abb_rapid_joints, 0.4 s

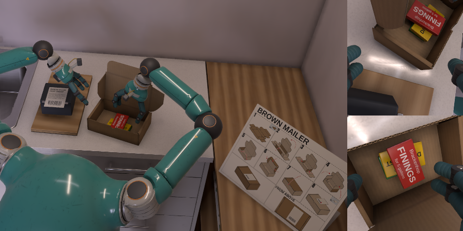R joints 128 55 -72 94 120 -84 -8, 481 -8 1030, -8 33 -94, 22 93 31, 85, tips 0 -62 146, 12 42 146, -12 39 146. L joints 108 92 -58 112 -56 68 -97, 485 171 1044, 17 -58 -79, -84 -50 19, 105, tips 0 62 146, 12 -60 147, -12 -60 147. Torso joints 380. Base. Camera -697 -504 2246, 70 18 -69, 34 -94 9
T_ROB_R: MoveAbsJ [127.9,55.1,-71.7,93.7,119.5,-83.7,-8.4], vmax, fine, tool0;
T_ROB_R: g_MoveTo 85.1;
T_ROB_R: Set_thumb [0.0,-61.6,145.9];
T_ROB_R: Set_index [11.5,42.0,146.4];
T_ROB_R: Set_middle [-11.5,39.4,146.4];
T_ROB_L: MoveAbsJ [108.3,91.5,-57.7,112.2,-55.7,68.3,-96.9], vmax, fine, tool0;
T_ROB_L: g_MoveTo 104.6;
T_ROB_L: Set_thumb [0.0,61.6,145.8];
T_ROB_L: Set_index [11.5,-59.8,147.0];
T_ROB_L: Set_middle [-11.5,-60.4,147.0];
Set_torso [380.0];
Set_base [0.0,0.0,0.0];

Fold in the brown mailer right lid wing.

T_ROB_R: MoveAbsJ [118.1,74.5,-63.2,97.0,131.3,-79.8,-12.7], vmax, fine, tool0;
T_ROB_R: g_MoveTo 70.9;
T_ROB_R: Set_thumb [0.0,-51.2,145.8];
T_ROB_R: Set_index [11.5,33.6,146.5];
T_ROB_R: Set_middle [-11.5,32.6,146.5];
T_ROB_L: MoveAbsJ [121.1,88.3,-63.6,116.6,-62.3,80.4,-59.5], vmax, fine, tool0;
T_ROB_L: g_MoveTo 107.2;
T_ROB_L: Set_thumb [0.0,63.0,145.7];
T_ROB_L: Set_index [11.5,-61.0,146.8];
T_ROB_L: Set_middle [-11.5,-61.1,146.6];
Set_base [0.2,0.1,0.0];
